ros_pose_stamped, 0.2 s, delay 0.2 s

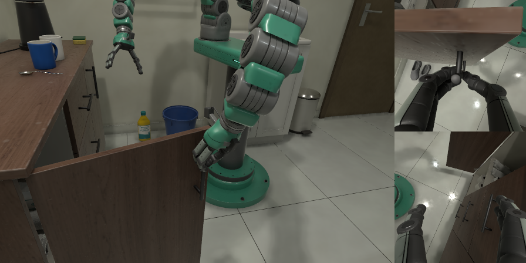R 605 -71 787, 19 55 -82, 94 14 32, 126, tips 0 -75 146, 12 74 147, -12 74 147. L 600 573 702, 14 -37 -92, -99 -5 -14, 0, tips 0 11 144, 12 -6 146, -12 -5 145. Camera 909 1008 1088, -47 -74 -48, -86 51 5
right_pose: {position: {x: 0.6050, y: -0.0710, z: 0.7874}, orientation: {x: -0.588, y: -0.750, z: -0.288, w: 0.097}}
right_gripper: {position: 0.1261}
right_thumb: {thumb_x: 0.0000, thumb_y: -0.0749, thumb_z: 0.1456}
right_index: {index_x: 0.0115, index_y: 0.0736, index_z: 0.1467}
right_middle: {middle_x: -0.0115, middle_y: 0.0736, middle_z: 0.1467}
left_pose: {position: {x: 0.6004, y: 0.5734, z: 0.7015}, orientation: {x: 0.700, y: -0.684, z: 0.187, w: 0.085}}
left_gripper: {position: 0.0000}
left_thumb: {thumb_x: 0.0000, thumb_y: 0.0111, thumb_z: 0.1444}
left_index: {index_x: 0.0115, index_y: -0.0058, index_z: 0.1457}
left_middle: {middle_x: -0.0115, middle_y: -0.0047, middle_z: 0.1450}

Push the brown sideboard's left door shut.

right_pose: {position: {x: 0.6052, y: -0.0708, z: 0.7874}, orientation: {x: -0.588, y: -0.750, z: -0.288, w: 0.097}}
left_pose: {position: {x: 0.6243, y: 0.6738, z: 0.7017}, orientation: {x: 0.609, y: -0.775, z: 0.171, w: 0.009}}
left_thumb: {thumb_x: 0.0000, thumb_y: -0.0161, thumb_z: 0.1292}
left_index: {index_x: 0.0115, index_y: 0.0147, index_z: 0.1336}
left_middle: {middle_x: -0.0115, middle_y: 0.0137, middle_z: 0.1345}
